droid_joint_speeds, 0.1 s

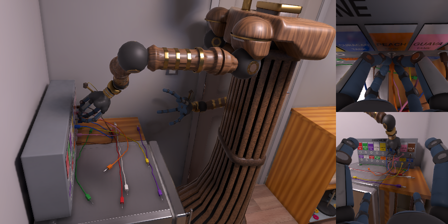R joints 5 -59 10 125 134 -52 3, 318 -181 155, 88 45 17, 44 -59 -68, 195, tips 0 -110 179, 109 0 179, 0 109 179, -109 0 179. L joints 16 95 -122 101 40 -71 -107, 793 22 165, 70 13 -70, 62 -60 50, 14, tips 0 15 175, 14 0 174, 3 -18 176, -18 3 176. Torso joints 445. Base. Camera 485 1170 810, -11 -88 -45, -99 7 10

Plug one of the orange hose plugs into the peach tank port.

[0.00, 0.00, 0.00, 0.00, 0.00, 0.00, 0.00, 0.00, 0.000, 0.000, 0.000, 0.000, 0.000, 0.000, 0.000, 0.000, 0.000, 0.000, 0.000, 0.000, 0.01, -0.01, -0.01, -0.03, -0.01, 0.03, -0.02, 1.00, 0.000, -0.039, -0.023, -0.056, 0.000, -0.039, -0.004, 0.053, -0.037, 0.058, -0.004, -0.042, 0.000, 0.000, 0.000, 0.00]
